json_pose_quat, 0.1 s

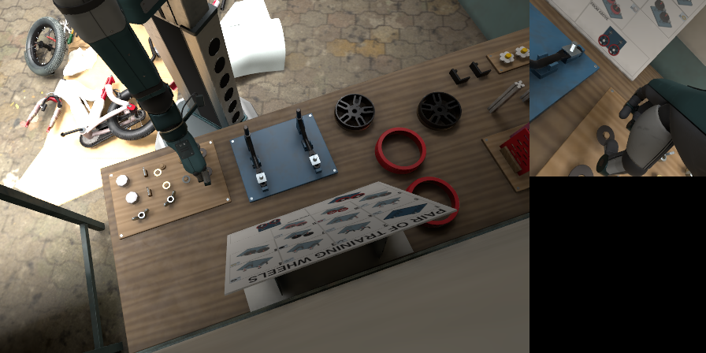R 279 398 35, -4 3 -100, 57 82 0, 23, tips 16 21 107, 17 73 108, 6 43 74. Base. Camera 417 752 825, -25 -25 -94, -55 83 -7
{"arm": {"position": [0.279, 0.398, 0.035], "rotation": [0.024, -0.300, -0.954, -0.006], "gripper": 0.023, "thumb": [0.016, 0.021, 0.107], "index": [0.017, 0.073, 0.108], "middle": [0.006, 0.043, 0.074]}, "base": [0.000, 0.000, 0.000]}

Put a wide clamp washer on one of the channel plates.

{"arm": {"position": [0.279, 0.397, 0.017], "rotation": [0.024, -0.296, -0.955, -0.007], "thumb": [0.016, 0.021, 0.106], "index": [0.017, 0.073, 0.107], "middle": [0.006, 0.044, 0.074]}}
